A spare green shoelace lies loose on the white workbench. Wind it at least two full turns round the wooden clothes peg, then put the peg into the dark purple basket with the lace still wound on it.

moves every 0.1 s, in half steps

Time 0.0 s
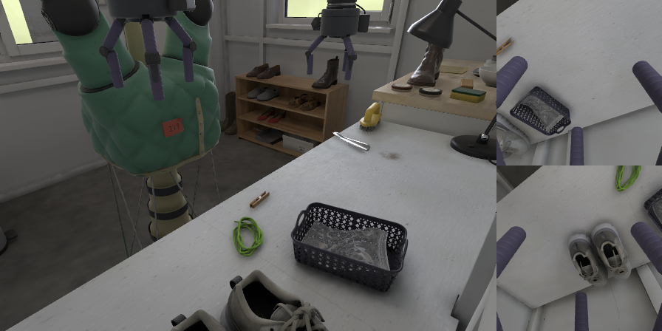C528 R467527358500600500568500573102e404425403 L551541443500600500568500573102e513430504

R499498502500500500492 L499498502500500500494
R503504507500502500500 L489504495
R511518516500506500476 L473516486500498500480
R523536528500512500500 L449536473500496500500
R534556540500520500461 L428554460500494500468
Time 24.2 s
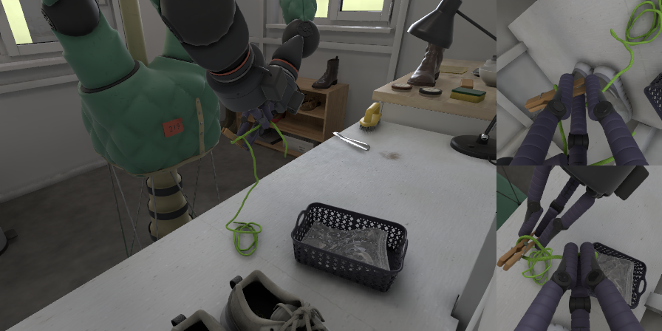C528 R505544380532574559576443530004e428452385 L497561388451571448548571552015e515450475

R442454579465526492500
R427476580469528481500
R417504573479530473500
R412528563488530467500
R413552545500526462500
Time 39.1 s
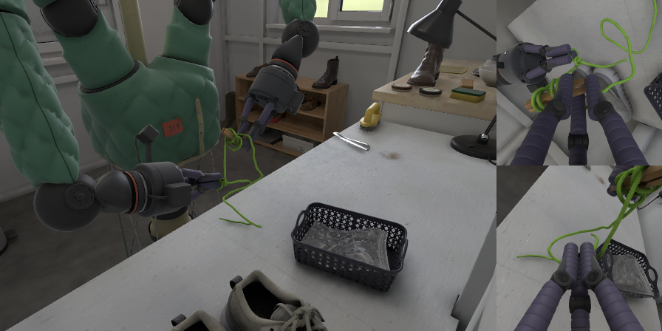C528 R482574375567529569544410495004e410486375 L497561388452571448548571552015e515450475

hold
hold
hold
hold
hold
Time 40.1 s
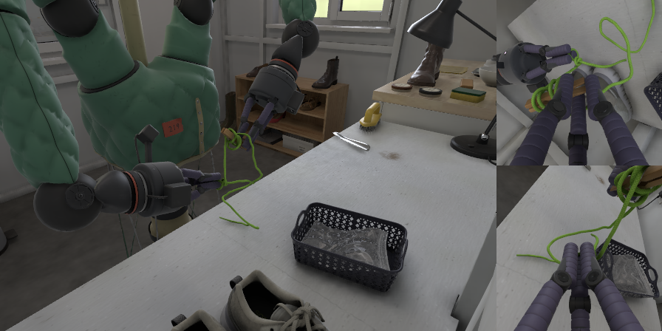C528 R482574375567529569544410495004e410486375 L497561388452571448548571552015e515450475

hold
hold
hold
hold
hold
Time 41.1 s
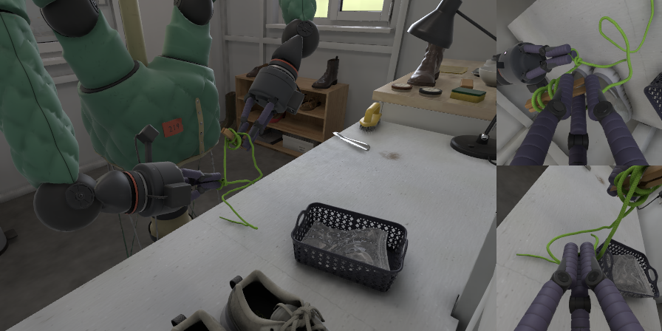C528 R482574375567529569544410495004e410486375 L497561388452571448548571552015e515450475

hold
hold
hold
hold
hold
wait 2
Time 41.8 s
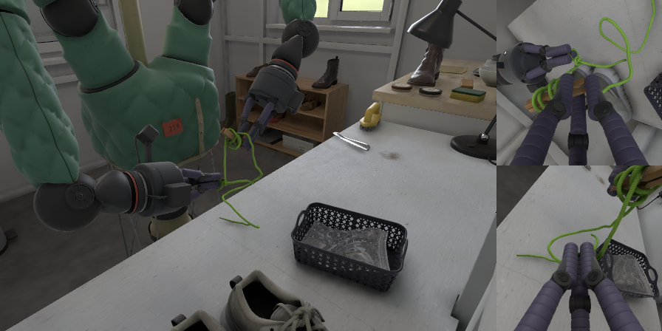C528 R482574375567529569544410495004e410486375 L497561388452571448548571552015e515450475

hold
hold
hold
hold
hold
hold
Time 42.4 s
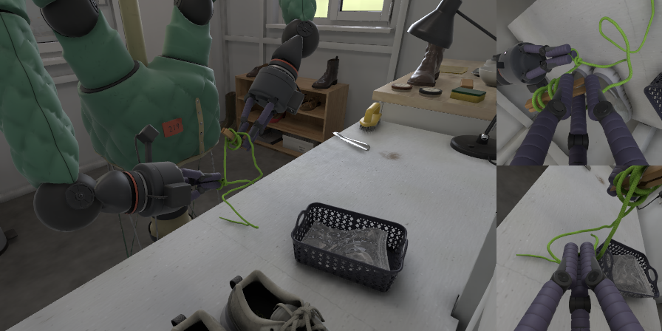C528 R482574375567529569544410495004e410486375 L497561388452571448548571552015e515450475

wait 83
R499496502500500500514
hold
hold
hold
hold
hold
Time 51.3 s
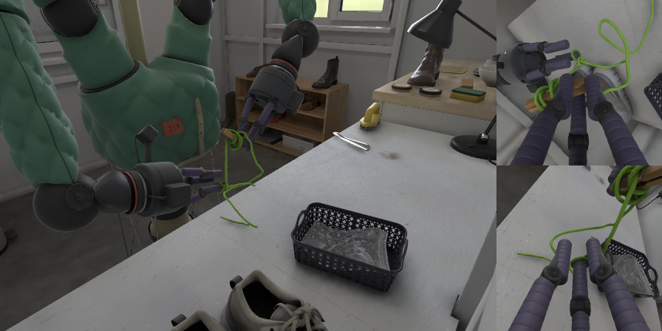C528 R482574375567529569544410495018e409486375 L497561388452571448548571552015e515450475

hold
hold
hold
R493492496
R486486489
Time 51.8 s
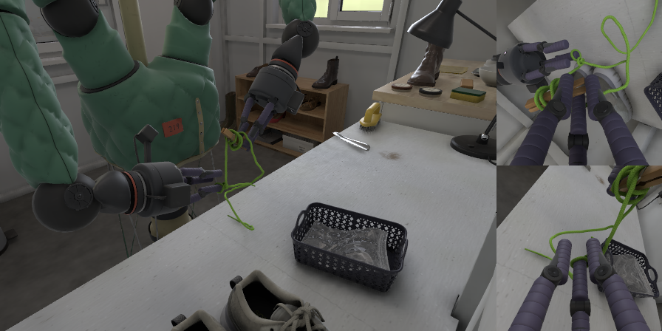C528 R481574374567529569544410495018e409486375 L497561388452571448548571552015e515450475

R474476474
R464470466
R464472466
R471478475
R485486486
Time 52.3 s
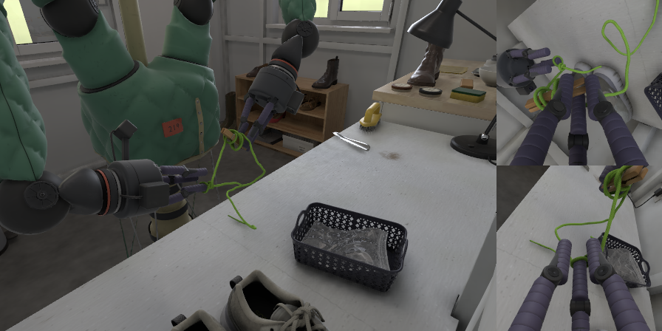C528 R475569368567529569544410495018e406484374 L497561388452571448548571552015e515450475

R493490496
R497494501
hold
hold
hold
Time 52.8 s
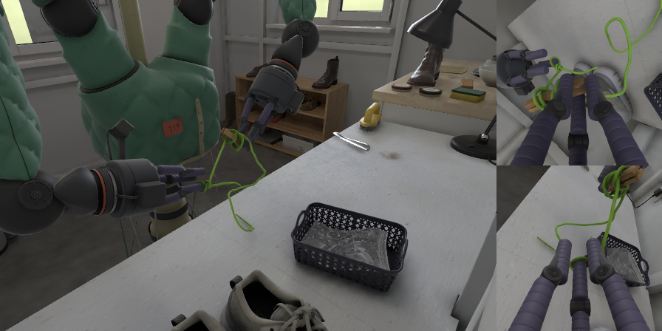C528 R475569367567529569544410495018e405483374 L497561388452571448548571552015e515450475

hold
hold
hold
hold
hold
hold
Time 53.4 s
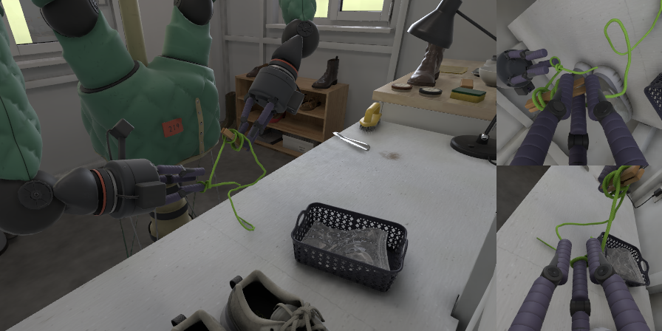C528 R475569367567529569544410495018e405483374 L497561388452571448548571552015e515450475

hold
hold
hold
hold
hold
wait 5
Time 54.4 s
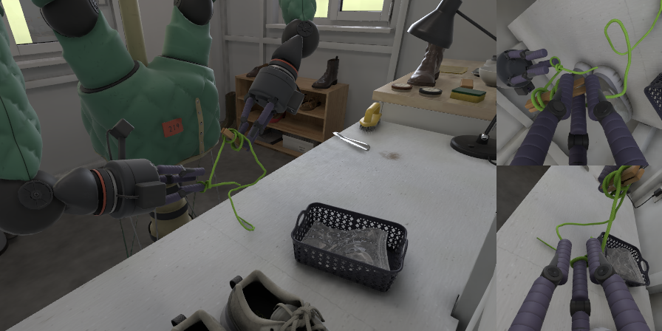C528 R475569367567529569544410495018e405483374 L497561388452571448548571552015e515450475

hold
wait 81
R499498502505500496500
R497500501510500492500
R495504497517500484500
R492506495523500479500
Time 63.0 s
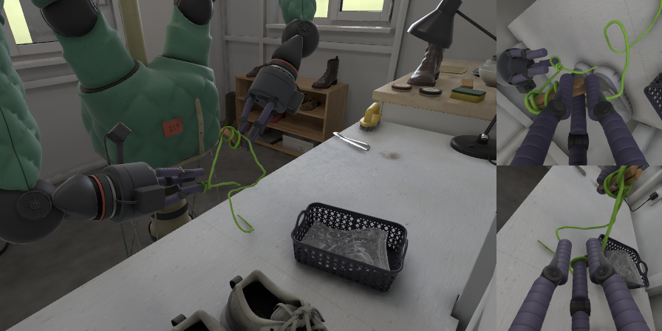C528 R475569367568523570541409491018e405487373 L497561388452571448548571552015e515450475

R491506492526500474500
R488508493529500473500
R483510485525500475500
R480514483523500479500
R479514480517500484500
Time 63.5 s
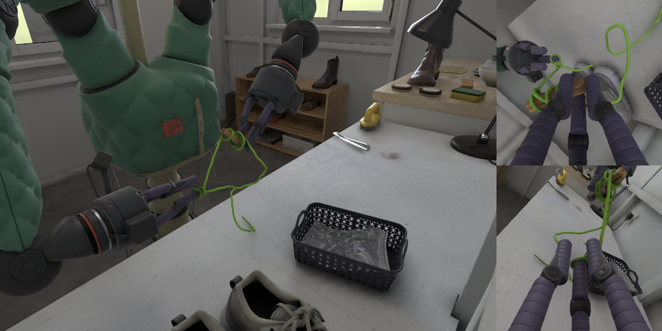C528 R472572364569499572525406475018e405503369 L497561388452571448548571552015e515450475

R482512484512500489500
R487506490
hold
hold
hold
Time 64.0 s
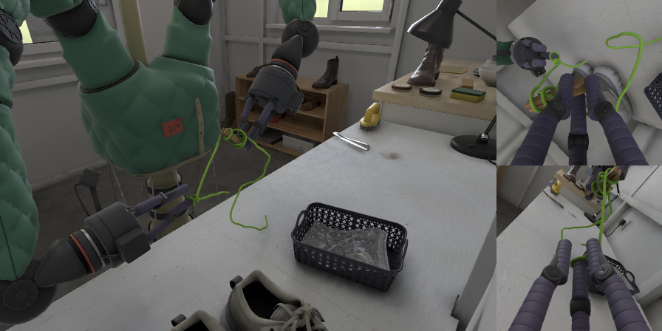C528 R469574361569492572520407470018e405510368 L497561388452571448548571552015e515450475

hold
hold
hold
hold
hold
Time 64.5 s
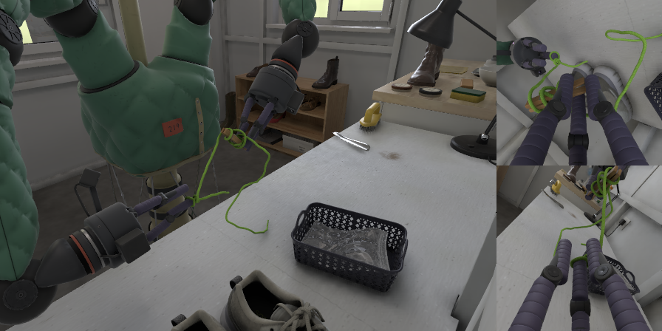C528 R469574361569492572520407470018e405510368 L497561388452571448548571552015e515450475

hold
hold
hold
hold
hold
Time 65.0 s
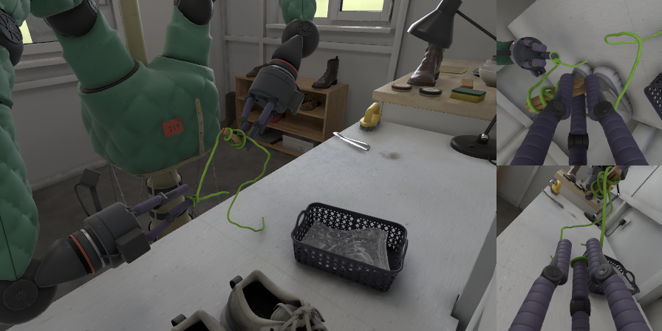C528 R469574361569492572520407470018e405510368 L497561388452571448548571552015e515450475

hold
hold
hold
hold
hold
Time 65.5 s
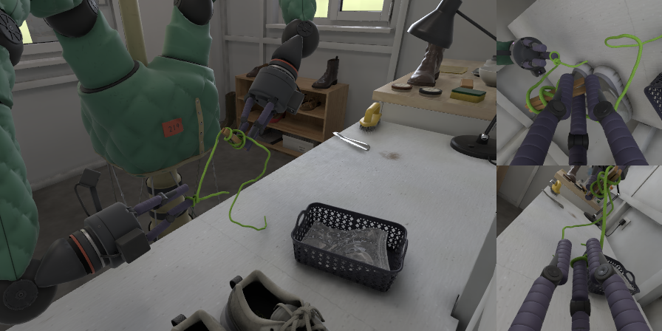C528 R469574361569492572520407470018e405510368 L497561388452571448548571552015e515450475

hold
hold
hold
hold
hold
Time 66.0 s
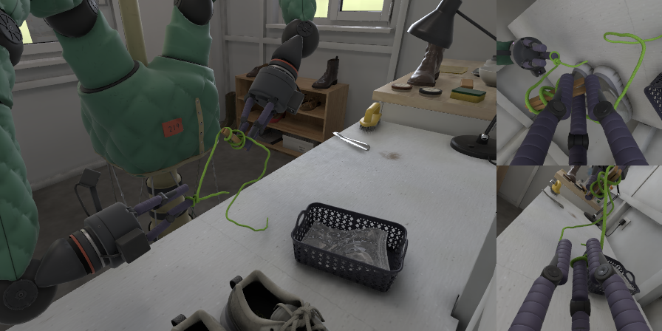C528 R469574361569492572520407470018e405510368 L497561388452571448548571552015e515450475

hold
hold
hold
hold
hold
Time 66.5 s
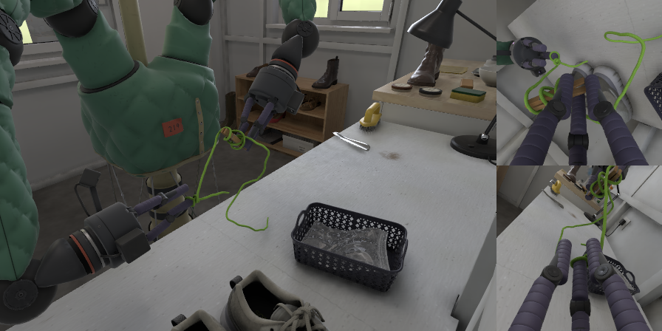C528 R469574361569492572520407470018e405510368 L497561388452571448548571552015e515450475

hold
hold
hold
hold
hold
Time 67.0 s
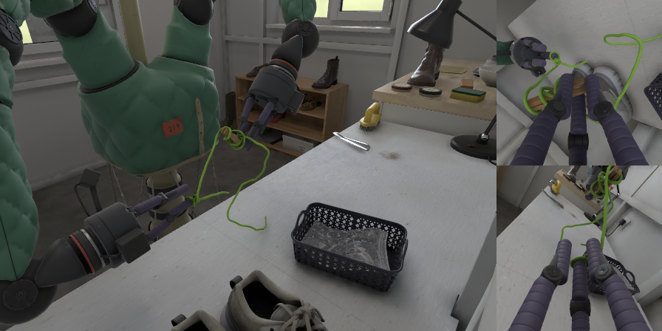C528 R469574361569492572520407470018e405510368 L497561388452571448548571552015e515450475

hold
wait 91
R504502509500506500500
R507508516499512502500
R511516528498520503500
R514522535497526505500
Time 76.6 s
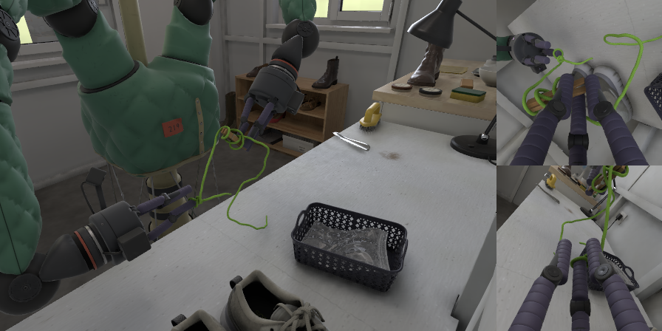C528 R471576364574493567519407469018e404509368 L497561388452571448548571552015e515450475

R516528538496532507500
R517530541495534508500
R517530541495534508500
R517530541495532508500
R516528538496530507500
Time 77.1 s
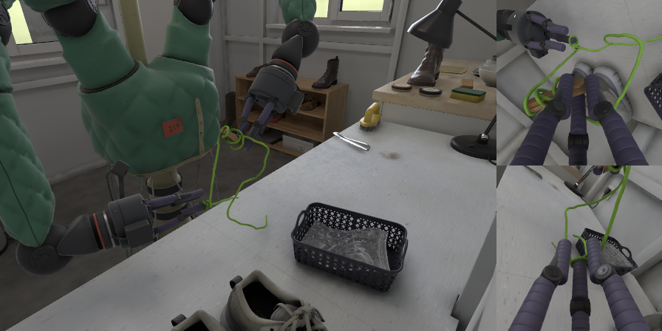C528 R474582372588499548516407468018e400504372 L497561388452571448548571552015e515450475

R514526535496528507500
R511520528497522505500
R507514523498516503500
R503506514499510502500
hold
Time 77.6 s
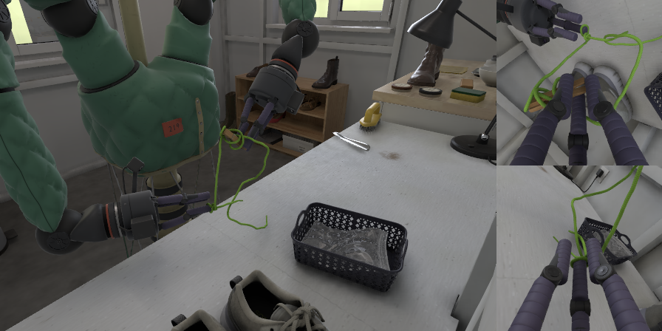C528 R476586376593502536514407467018e398503375 L497561388452571448548571552015e515450474

hold
hold
hold
hold
hold
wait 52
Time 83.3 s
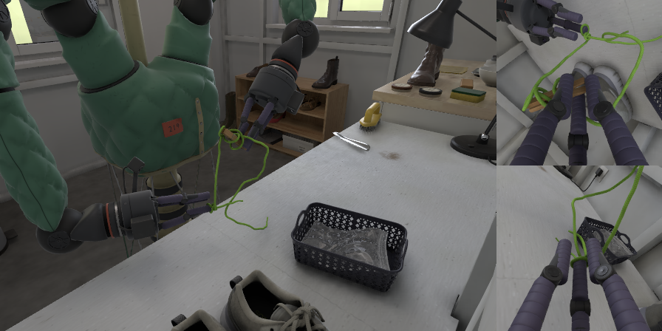C528 R476587376593502536514407467018e398503375 L497561388452571448548571552015e515450475

hold
hold
hold
hold
hold
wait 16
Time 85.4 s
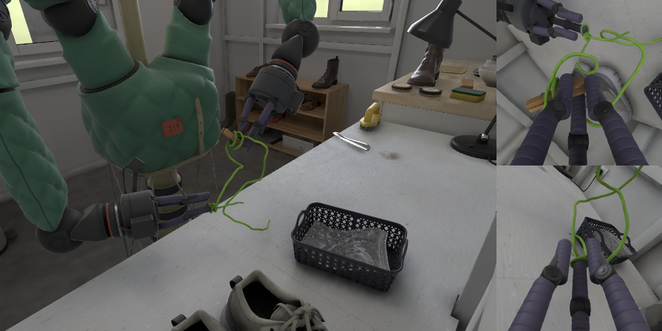C528 R476587376593502536514407467018e398503375 L497561388452571448548571552015e515450475

hold
hold
hold
hold
hold
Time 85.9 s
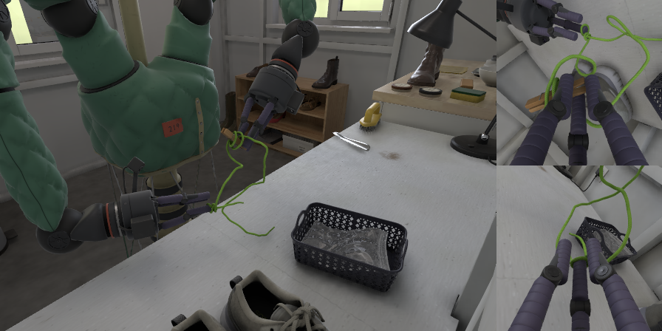C528 R476587376593502536514407467018e398503375 L497561388452571448548571552015e515450475

hold
hold
hold
hold
hold
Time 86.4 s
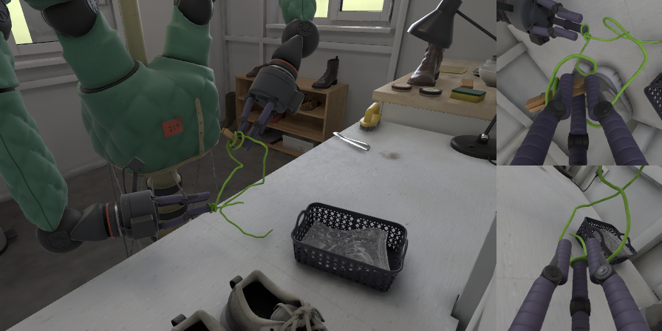C528 R476587376593502536514407467018e398503375 L497561388452571448548571552015e515450475

hold
hold
hold
hold
hold
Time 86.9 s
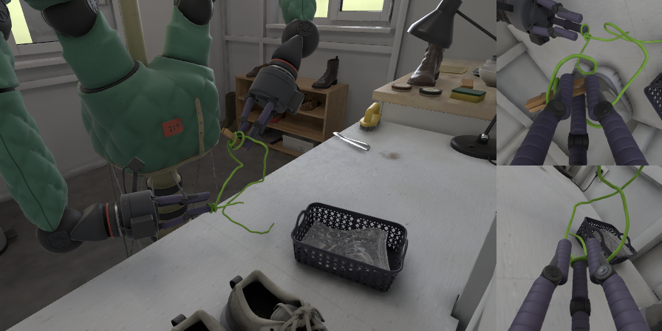C528 R476587376593502536514407467018e398503375 L497561388452571448548571552015e515450475

hold
hold
hold
hold
hold
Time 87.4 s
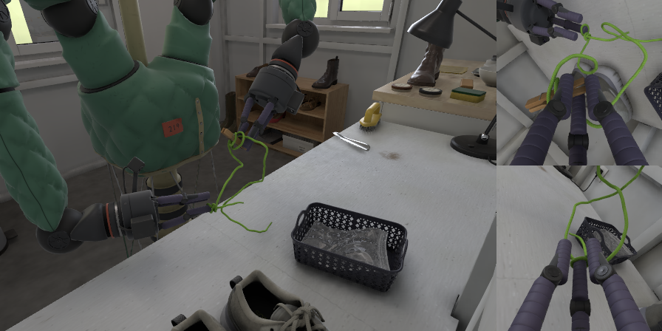C528 R476587376593502536514407467018e398503375 L497561388452571448548571552015e515450475

hold
hold
hold
hold
hold
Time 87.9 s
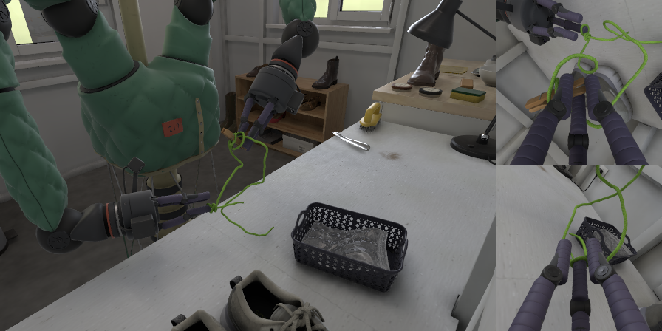C528 R476587376593502536514407467018e398503375 L497561388452571448548571552015e515450475

hold
hold
hold
hold
hold
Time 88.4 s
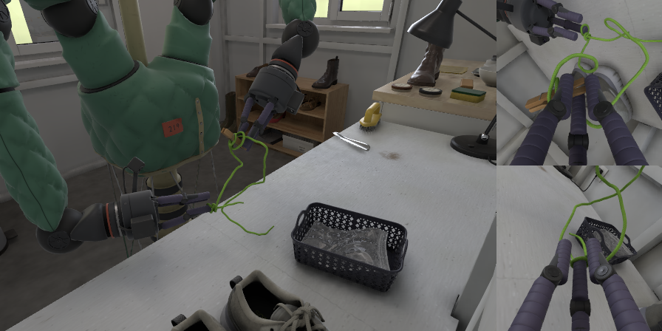C528 R476587376593502536514407467018e398503375 L497561388452571448548571552015e515450475

hold
hold
hold
hold
hold
hold
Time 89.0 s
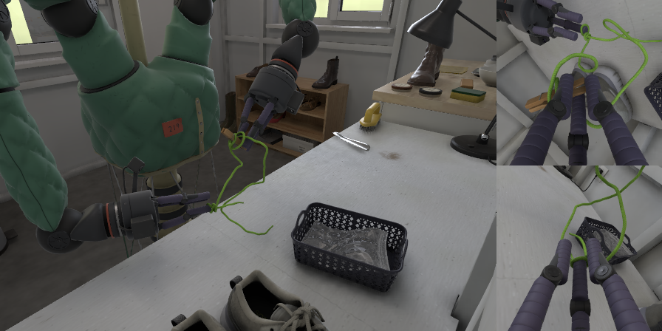C528 R476587376593502536514407467018e398503375 L497561388452571448548571552015e515450475

hold
hold
hold
hold
hold
hold
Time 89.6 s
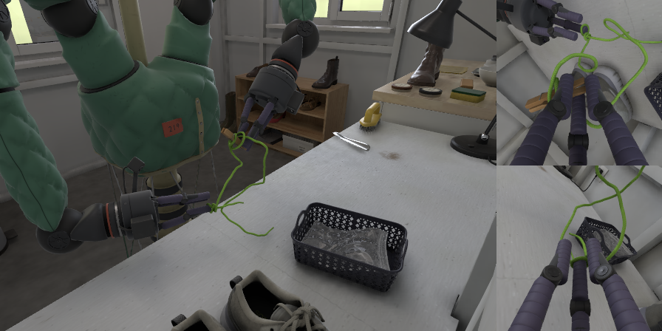C528 R476587376593502536514407467018e398503375 L497561388452571448548571552015e515450475

hold
hold
hold
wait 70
R497494498498494503482 L499490506
R494492491496486507500 L495482511
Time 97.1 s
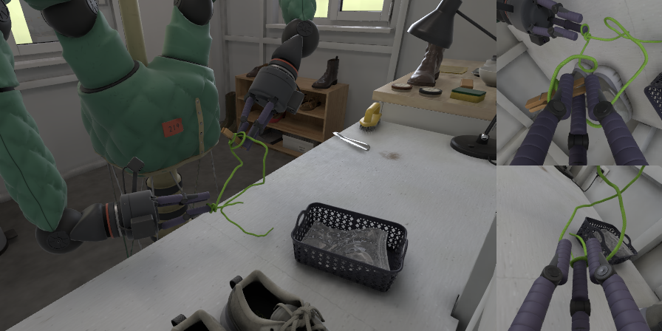C528 R476586376593503537516407468018e398503375 L497560388452571448548571552015e515450475

R490488482492476514500 L491472518
R484486476489466517500 L486464522
R481486470487462520500 L485458524
R480486468486458522500 L485456524
R478486467486458522500 L486454527497500501500
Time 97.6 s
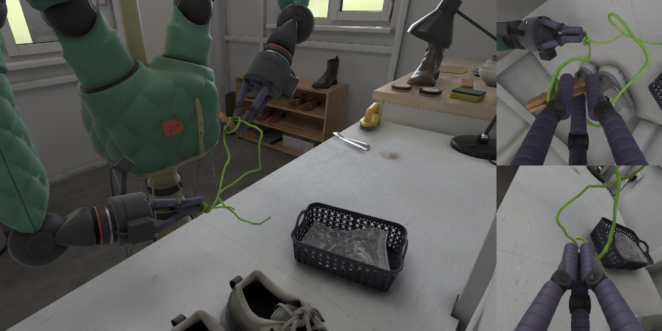C528 R473584370580517557533408481004e400498372 L494554392452571448548571552015e513444479

R481482467486458522500 L486454527
R495480462489460521500 L482458529
R514472455493464519500 L479462530500500500500
R543464449497470517500 L475470529
R570452447498474515500 L473478528
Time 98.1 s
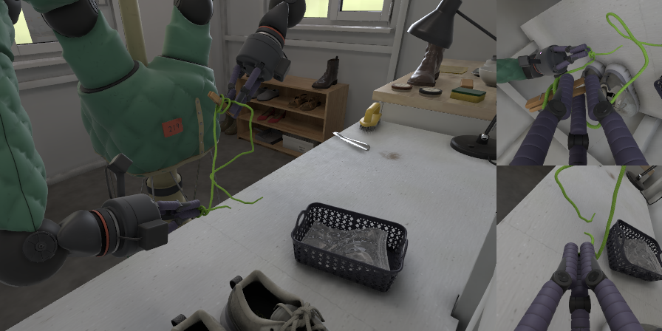C528 R475580361560530574548413497004e408496369 L490546397452570447548571551015e509437486

R592442454498480515500 L474486526
R602434464497482517500 L478490524
R606428477495484516500 L483494520
R604424487492486516500 L486496515
R604420499489488517500 L489500510
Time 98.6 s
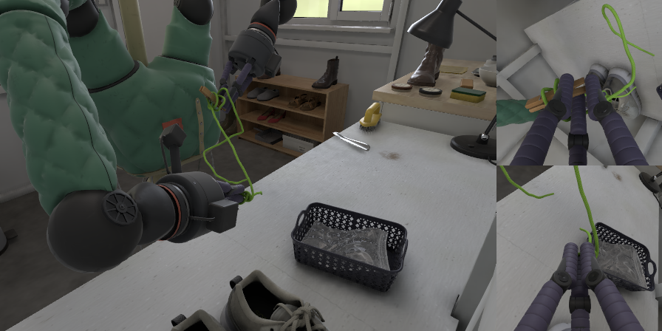C528 R495567354546539580558419506004e425497368 L486545401452570448548571551015e507435489

R601416508489490517500 L491504506
R597412522487492518500e569466529 L492510505
R589410534485492517500e562454534 L492514502
R579406547482494517500e551436539 L493518500
R568404557481496516500 L496516500
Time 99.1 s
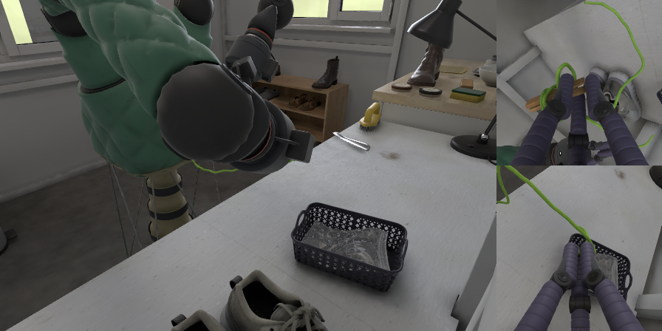C528 R514550359535552578567428518004e438488374 L485548401452570448548571551015e507436488

R559400565479498515500 L499516497
R547400572478500512500 L504516493
R537398577477502511500 L510518487
R525400581477504511500 L516520482
R512402587475506510500 L522520476
